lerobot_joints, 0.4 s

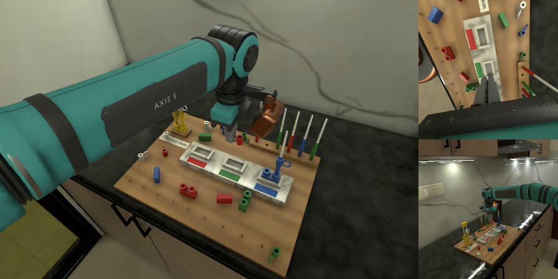R joints 26 12 86 0 82 78, 705 -316 152, 0 0 -100, 97 -25 0, 3. Camera 286 -381 587, 66 19 -72, 22 -97 -6
{"j1.pos": 26.1, "j2.pos": 11.5, "j3.pos": 85.7, "j4.pos": -0.1, "j5.pos": 82.2, "j6.pos": 78.1, "grip.pos": 3}

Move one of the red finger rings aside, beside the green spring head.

{"j1.pos": 32.9, "j2.pos": 5.2, "j3.pos": 89.5, "j4.pos": -0.1, "j5.pos": 85.3, "j6.pos": 72.5, "grip.pos": 0}
